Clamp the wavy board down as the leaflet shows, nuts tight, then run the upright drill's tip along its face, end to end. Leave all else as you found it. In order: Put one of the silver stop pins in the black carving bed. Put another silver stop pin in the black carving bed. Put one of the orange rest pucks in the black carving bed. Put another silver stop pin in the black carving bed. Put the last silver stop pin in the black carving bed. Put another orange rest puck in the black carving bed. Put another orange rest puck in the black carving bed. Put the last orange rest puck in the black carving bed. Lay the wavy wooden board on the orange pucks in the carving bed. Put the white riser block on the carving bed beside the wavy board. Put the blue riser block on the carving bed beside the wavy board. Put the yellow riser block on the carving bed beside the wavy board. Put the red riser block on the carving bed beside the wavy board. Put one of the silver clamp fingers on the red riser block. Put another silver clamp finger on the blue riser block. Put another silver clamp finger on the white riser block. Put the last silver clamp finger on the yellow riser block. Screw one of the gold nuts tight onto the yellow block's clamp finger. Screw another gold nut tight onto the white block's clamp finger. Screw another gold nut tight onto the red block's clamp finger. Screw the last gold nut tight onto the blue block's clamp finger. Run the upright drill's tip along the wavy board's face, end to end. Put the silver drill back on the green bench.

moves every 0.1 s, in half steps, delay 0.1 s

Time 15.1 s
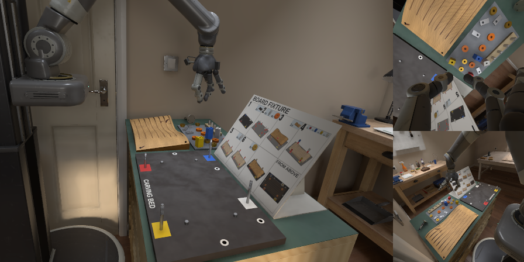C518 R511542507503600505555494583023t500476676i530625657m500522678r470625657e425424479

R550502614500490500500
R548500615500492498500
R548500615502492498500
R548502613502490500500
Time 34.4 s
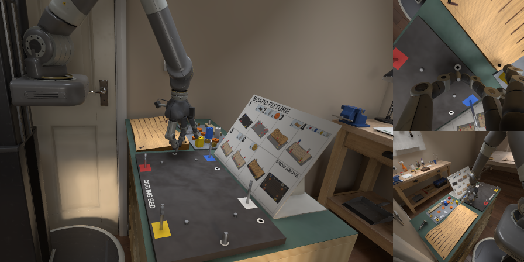C518 R488582465502600505545494589009t500482676i530605671m500515678r470605671e434429457

R491512506
R498510502
R500510500
R500510500
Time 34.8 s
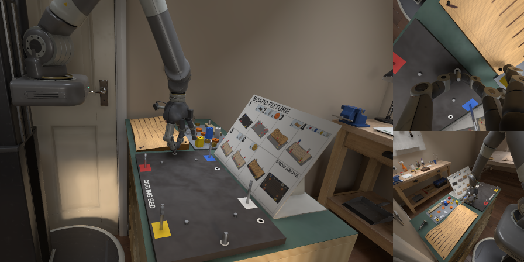C518 R486585466502600505544494589009t500482676i530605671m500515678r470605671e435430458

R500510500
R500512500
R500512500
R500512500
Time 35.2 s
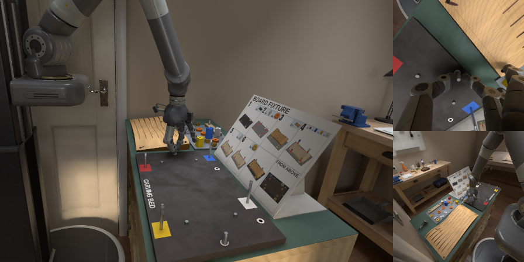C518 R486587466502600505544494589009t500482676i530605671m500515678r470605671e437432458

hold
hold
hold
hold
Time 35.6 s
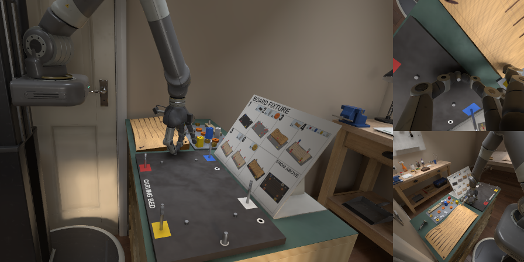C518 R486589466502600505545494589009t500482676i530605671m500515678r470605671e438432458

hold
Rt500502500m500496499
Rt500499500m500499500
Rt500499500m500502500
Rt500497500m500503500
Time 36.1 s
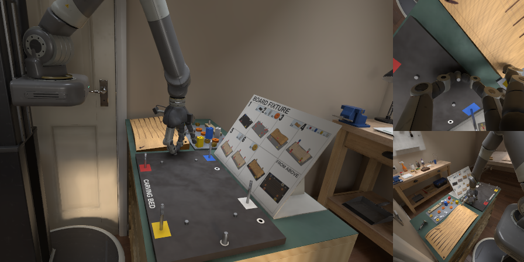C518 R486589466502600505544494589010t500481676i530605671m500515679r470605671e438432458

Rt500496500m500504500
Rm500504500
Ri500504498m500504500r500503498
Rt500500499i500511493m500502499r500511493
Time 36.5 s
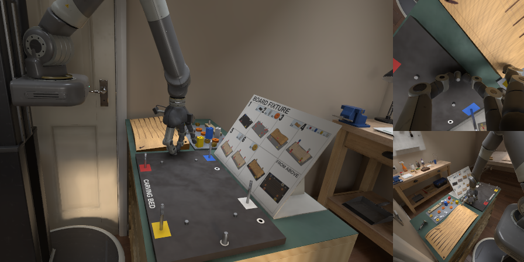C518 R486589466502600505544494589017t500478676i530605671m500518679r470605671e438432458

Ri500514490r500515490
Ri500513490r500513490
Ri500509493r500509493
Ri500506495r500505495
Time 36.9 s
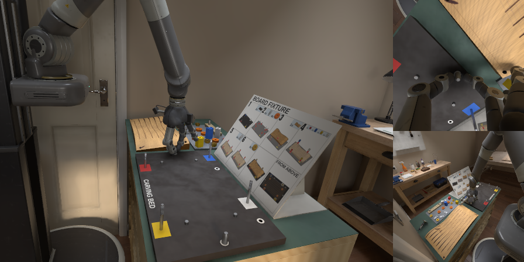C518 R486589466502600505544494589020t500478675i530618662m500521678r470619662e438432458

hold
Rr500502498
R500486500t500490500i500501499m500509500
R500460500t500488500m500511500
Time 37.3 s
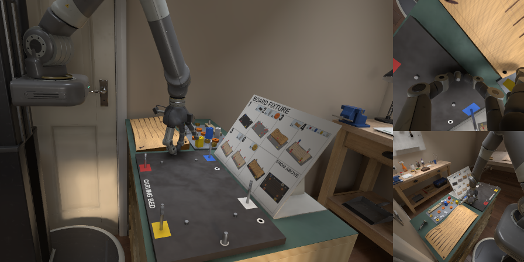C518 R486589466502600505544494589020t500478675i530624658m500521678r470623658e438432458

R504444509500496500500
R510446529498488500500
R522464559498476500500e489490537
R535484589496462503500e514508546
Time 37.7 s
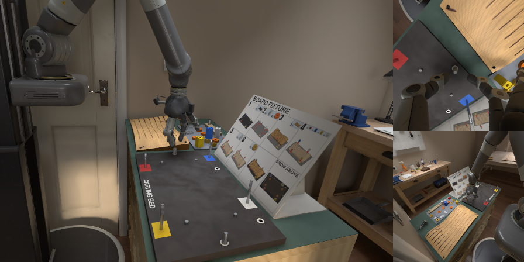C518 R487578469503600505541494591041t500467675i530624657m500531678r470625657e432427459

R541496608496454503500
R544502611496454501500
R544502611498454498500
R542500614498454498500
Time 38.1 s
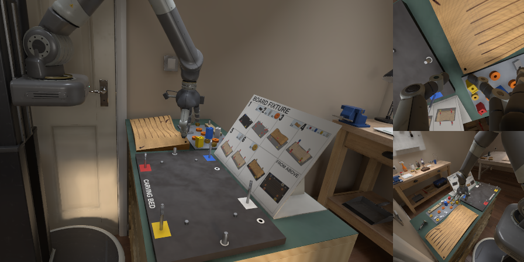C518 R496576490500600503510497599042t500466675i530624657m500532678r470625657e436431469

R541504608498454500500
R537514601498454498500
R528528576498466498500
R515546542
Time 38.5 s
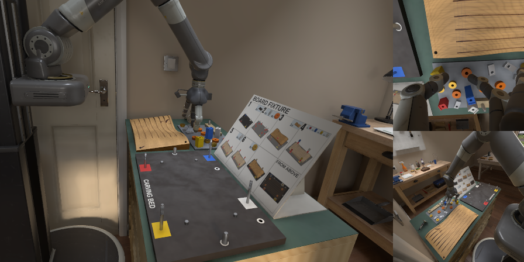C518 R505578514499600500474500597042t500466675i530624657m500532678r470625657e444439480

R507544513
R502522500502500498500
hold
hold
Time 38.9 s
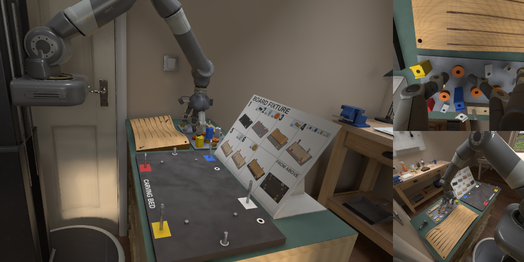C518 R507586520500600500468500595042t500466675i530625657m500532678r470625657e448446484

hold
hold
hold
hold
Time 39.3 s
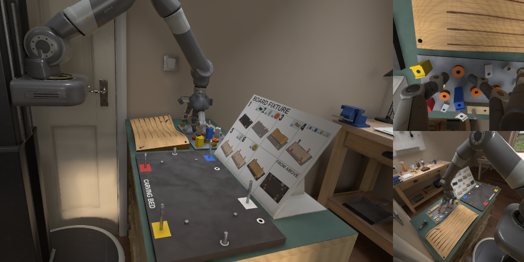C518 R507585520500600500468500595042t500466675i530625657m500532678r470625657e448445484

R500518500
R500534500
R500534500
R500524500
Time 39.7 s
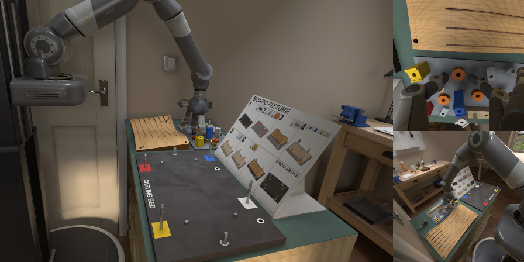C518 R507590520500600500468500595042t500466675i530625657m500532678r470625657e450447484

R500512500
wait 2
Rt500500501
R500502498t500503501m500497501
Rt500504500m500496500
Rt500505500m500495500
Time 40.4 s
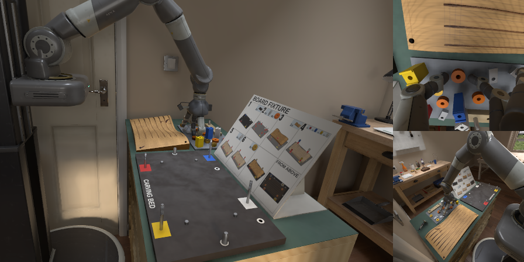C518 R507592520500600500468500595042t500466676i530625657m500532678r470625657e451449485

Rt500505500m500495500
Rt500505500m500495500
Rt500505500m500496500
Rt500503499i500498502m500495499r500498502
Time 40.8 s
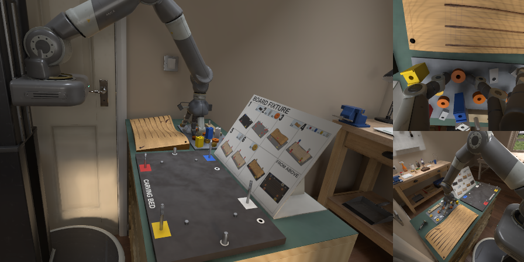C518 R507592520500600500468500595033t500470676i530625657m500526678r470625657e451449485

Rt500504499i500493506m500494498r500494505
R498500500t500505499i500493506m500493498r500493506
R498488500i500492506r500492506
R500468500t500504499i500492506m500495499r500492506
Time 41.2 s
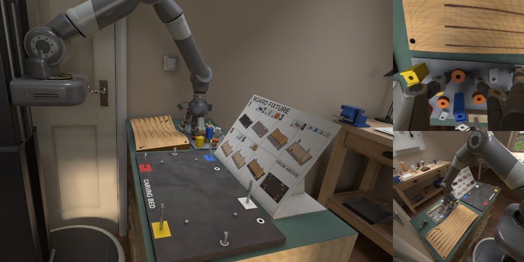C518 R506592520500600500468500595030t500472676i530619662m500525678r470619661e451449485

R502438498i500493505m500496499r500492506
R498418490t500503499i500494504
R489428455500508502500i500497502
R483450418500518502500
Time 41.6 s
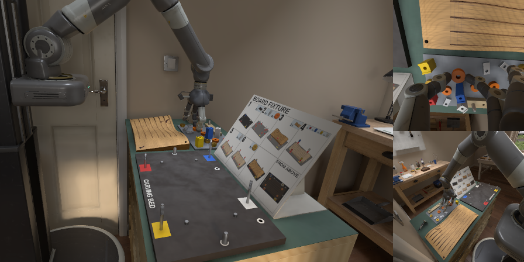C518 R507580519501600500468500595030t500472676i530611667m500525678r470611667e446442482

R480476392500522502500
R478494382500524500500
R477500380498524500500
R479500382498524502500
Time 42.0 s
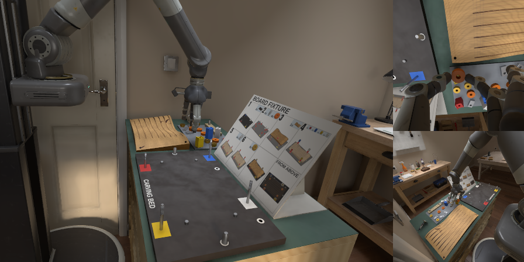C518 R502573494501600500485500599030t500472676i530610668m500525678r470610668e439433471

R483500381500524502500
R485500379500522500500
R487500380498522500500
R490500382498524502500
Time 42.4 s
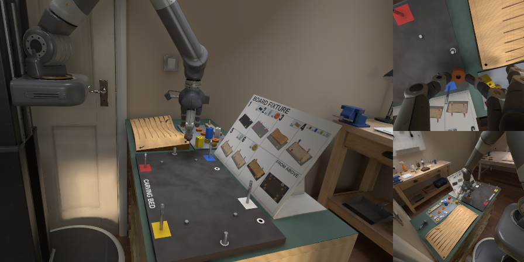C518 R498573468500600500503500600030t500472676i530610668m500525678r470610668e434429460

R496500380500524502500
R497500378500524500500
R497500378498524500500
R500500382498524500500
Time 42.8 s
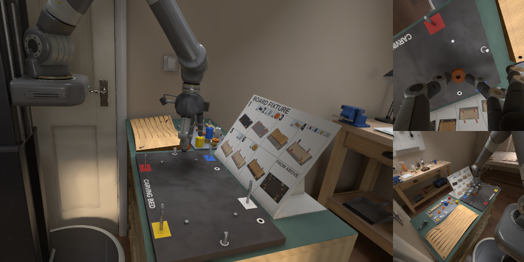C518 R497573444500600500519500598030t500472676i530610668m500525678r470610668e433429449

R504500383498522500500
R508500380498522498500
R510500380500522498500
R512500379500522500500
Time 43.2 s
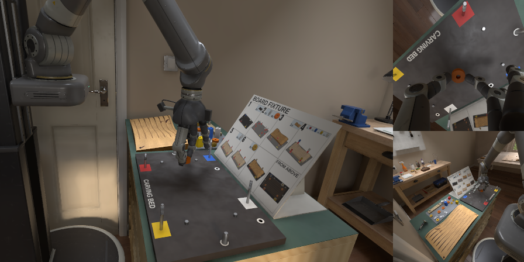C518 R498573415500600500538500593030t500472676i530610668m500525678r470610668e433432438

R514500381500524500500e513534456
R516500382498524498500e516536458
R518500382498522498500e515540454
R519502384500522500500
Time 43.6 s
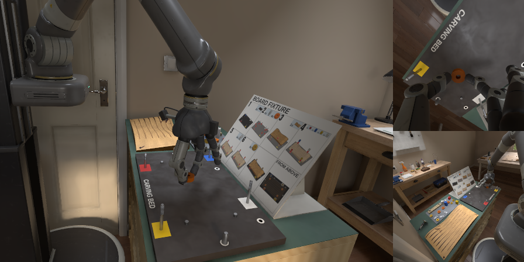C518 R502573388500600500554500584030t500472676i530610668m500525678r470610668e435440428

R519516394500522500500
R517530413498518498500
R511548443498510498500
R504556473
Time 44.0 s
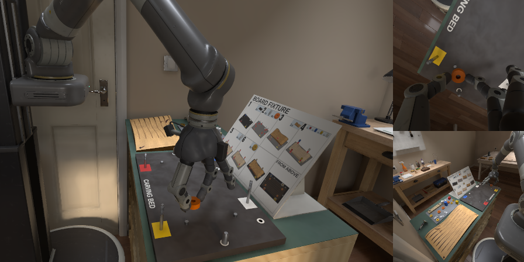C518 R505577368499600500565500576030t500472676i530610668m500525678r470610668e440452417

R502538491
R502512500t500504499i500499500m500495499r500499500
Ri500498501m500494499r500498501
Rt500503499m500496499
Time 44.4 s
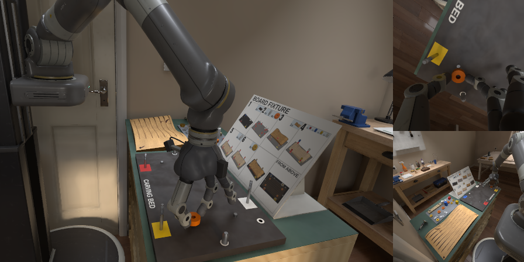C518 R506584364500600500566500575030t500472676i530609669m500525678r470609669e442458414

Ri500501500r500501500
hold
Ri500501499r500501499
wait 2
R488506511
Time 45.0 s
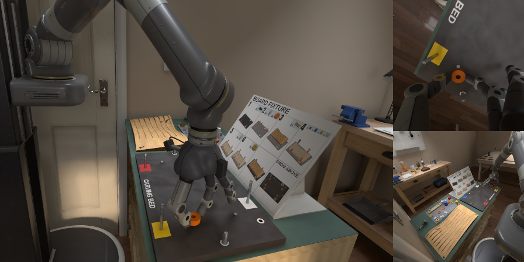C518 R506584364500600500566500575030t500472676i530609668m500525678r470609669e442458414

R477512519
R482514514
R493514504
R498516500
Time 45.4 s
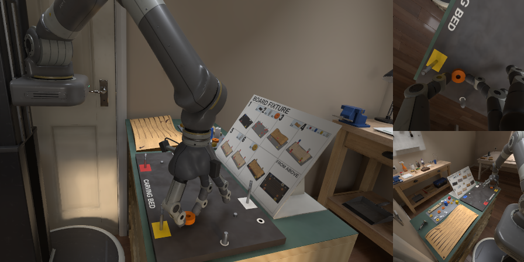C518 R503587367500600500566500575030t500472676i530610668m500525678r470610668e441456414

R500514500
R500508500
hold
hold
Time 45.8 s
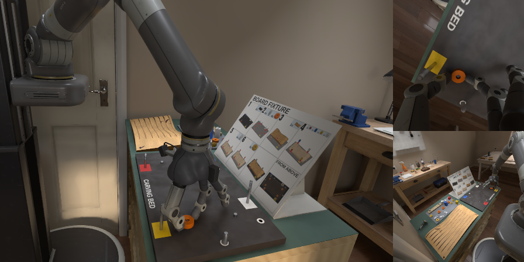C518 R503589367500600500566500575030t500472676i530610668m500525678r470610668e442458414

hold
hold
Rt500501500m500498500
Rt500501500m500499500
Rt500498500m500502500
Rt500497500m500503500
Rt500495500m500505500
Rm500504500
Rt500496500m500504500
R500500500t500496500
Rm500503500
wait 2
Ri500515489r500515489
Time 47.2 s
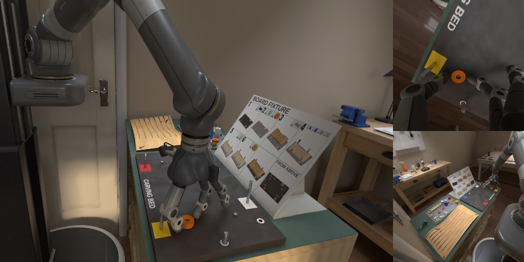C518 R502589367500600500566500575041t500466676i530610668m500531678r470610668e442458414

R500484500t500503499i500513491m500496499r500513491
R500452500t500504499i500503498m500494499r500503498
R502420508i500492506
R502398520t500502501i500504497m500499501r500504497
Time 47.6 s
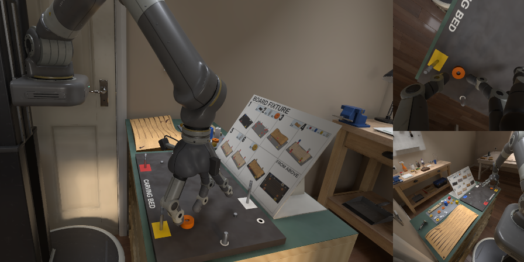C518 R503582367500600499566500575036t500468675i530619662m500528677r470619662e440455415

R506412550502498500500t500503501m500498501
R510450590500490500500t500503501m500497501
R512482616500486498500t500504500m500496500
R514494626500486498500t500505500m500497500
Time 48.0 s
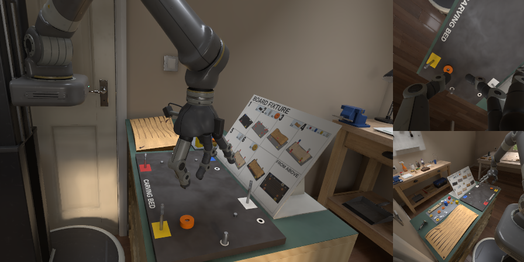C518 R504567381501600499562500579031t500471676i530623658m500525678r470624657e435442423

R514498624500486498500t500502500i500501499
R514500624500486498500t500504499i500498502m500494498r500495505
R514500624500486498500t500501500i500501499m500499500r500501500
R514500624500486498500t500504499i500499500m500495499r500496503
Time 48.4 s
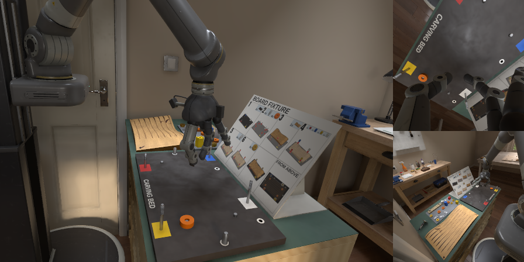C518 R507567409504600499553499585023t500475675i530622660m500521677r470623659e434435436

R514500624502486498500t500501500i500503497m500500501r500502498
R514500624502486498500t500503499i500500499m500496499r500499501
R515500621499486496500t500500501i500503497m500503501r500503497
R514500624499486496500r500505496
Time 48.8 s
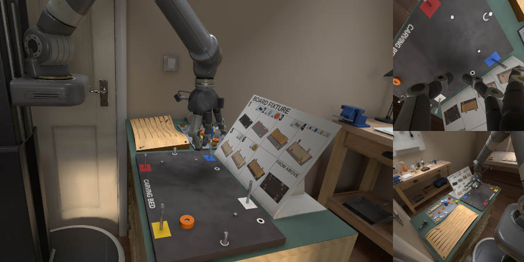C518 R510567436506600499544498590018t500477675i530619662m500518677r470620661e434431447

R514498624502486498500t500499501i500507494r500505496
R513498622502488498500
R515500621499488496500i500508493r500503497
R514500624499486496500i500503497
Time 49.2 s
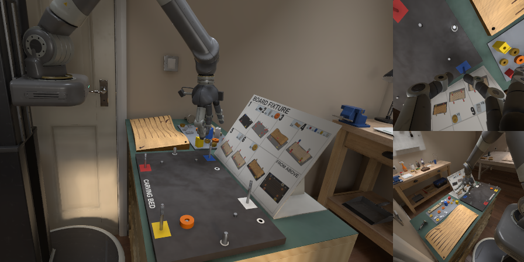C518 R513567463508600499535498594022t500476676i530623659m500522678r470624657e435430459

R514500624502486498500
R513500622502486498500
R515500621501486496500
R514500624501486496500
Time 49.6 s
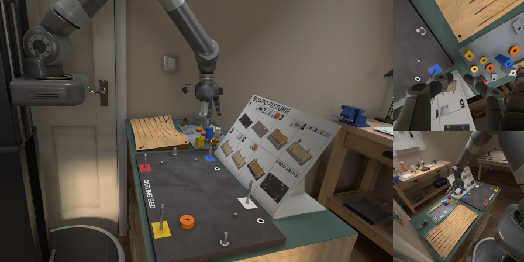C518 R516567487510599500526497597022t500476676i530624657m500522678r470625657e438432470

R514500624501486496500
R513500622501486496500
R513500622501486496500
R514500624501486496500
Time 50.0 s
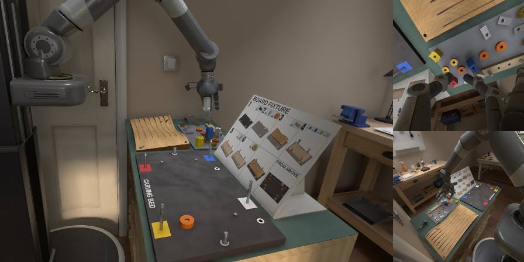C518 R519567518513599502514496599022t500476676i530625657m500522678r470625657e440436482

R514500624501486496500
R513500622502486498500
R515500621501486496500e509540562
R515500621503486495500e505544564
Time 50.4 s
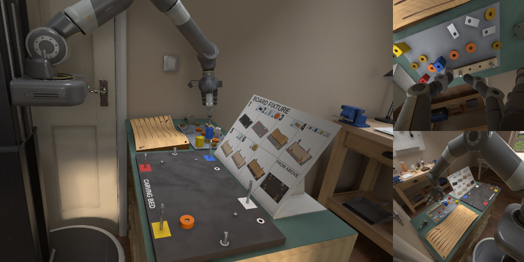C518 R522567545514599504504496600022t500476676i530625657m500522678r470625657e443444495

R512508616503486495500e508550560
R511520602501488496500
R510538576502492498500
R505556544502496498500
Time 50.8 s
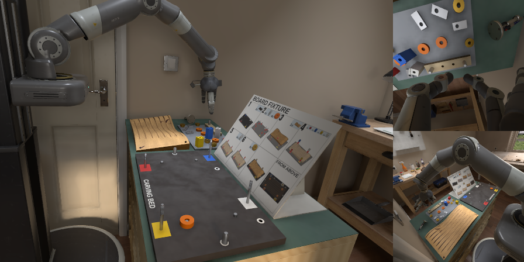C518 R525570569516599506494495600022t500476676i530625657m500522678r470625657e445455509

R502552518
R501524504
hold
hold
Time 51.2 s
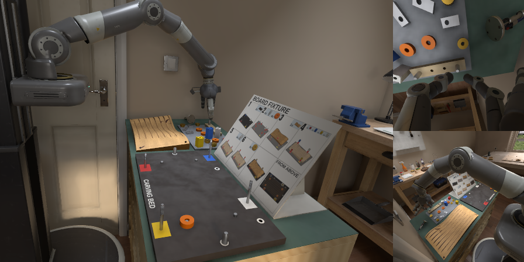C518 R525578574517598506493495600022t500476676i530625657m500522678r470625657e447463513

hold
hold
hold
R500500500
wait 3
R500524498
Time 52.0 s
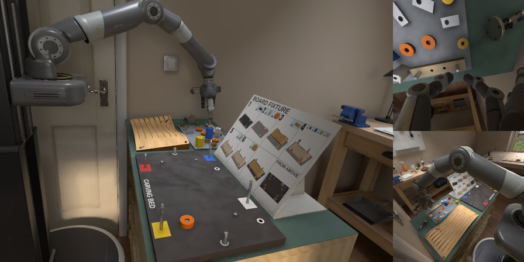C518 R525578574517598506493495600022t500476676i530625657m500522678r470625657e447463513

R500546498t500504500m500496500
R500546500t500505500m500495500
R500530500t500505500m500495500
R500516498t500505500m500495500
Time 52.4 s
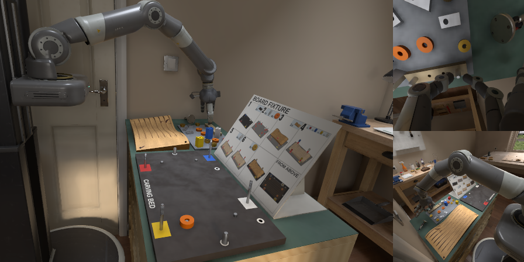C518 R525586573517598506493495600017t500478676i530625657m500519678r470625657e448467514

Rt500505500m500495500
Rt500502500m500499500
Rt500502499i500498502m500496498r500498502
Rt500503498i500493506m500494497r500493506
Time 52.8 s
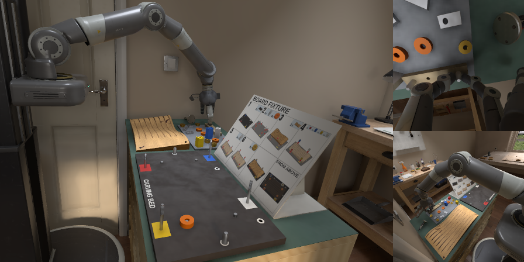C518 R525587573517598506493495600011t500482676i530625657m500516679r470625657e449468514

Rt500505498m500492497
Ri500492506m500493498r500492506
R500498502i500492506r500492506
R500486502i500492506r500492506
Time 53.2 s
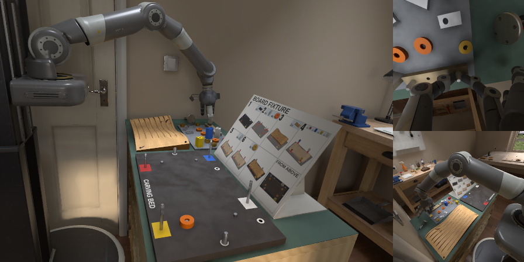C518 R525587573517598506493495600010t500482676i530617663m500515678r470617663e449468514

R500468500t500504499i500492505r500492505
R500450498
R500434498i500496502r500496502
R496414489i500497502r500497502
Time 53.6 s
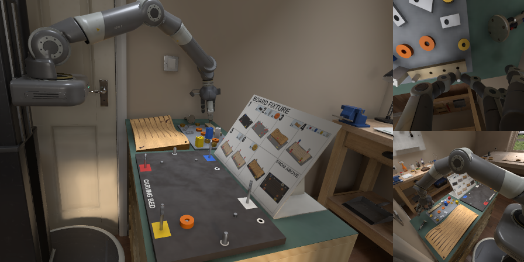C518 R525580573517598507493495600010t500482676i530607669m500515678r470608669e447464513

R490400473500502502500
R477422437500514502500
R463460401500528500500
R458488384498534500500
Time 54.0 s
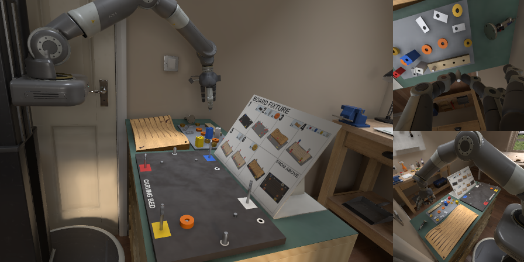C518 R523563566517598506497494600010t500482676i530605671m500515678r470605671e442450507

R457496380498532502500
R459500380498530502500
R464500377498532502500
R467500378498532502500
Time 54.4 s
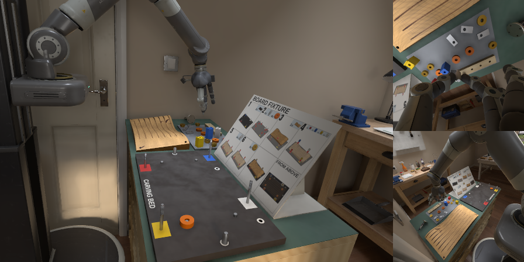C518 R513561537519598501524494597010t500482676i530605671m500515678r470605671e433435496

R470500377498532500500
R477500378498532500500
R483500377500532502500
R488500374500532502500
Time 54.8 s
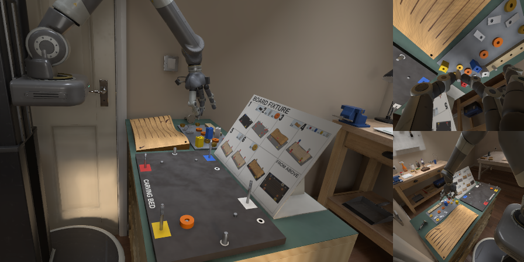C518 R507561513519598497545494589010t500482676i530605671m500515678r470605671e427427487

R492500375498532502500
R499498376498534500500
R505500374498534500500
R511500375498532500500
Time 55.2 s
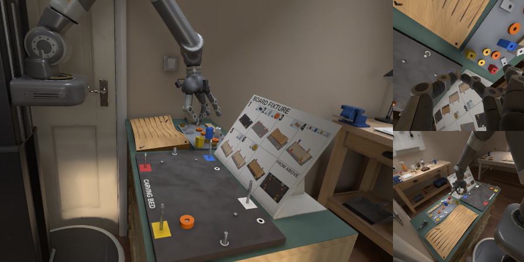C518 R506561482517598493568494573010t500482676i530605671m500515678r470605671e425423479

R515500374498532500500
R519500377500534500500
R526500378500534500500
R534500379498532500500
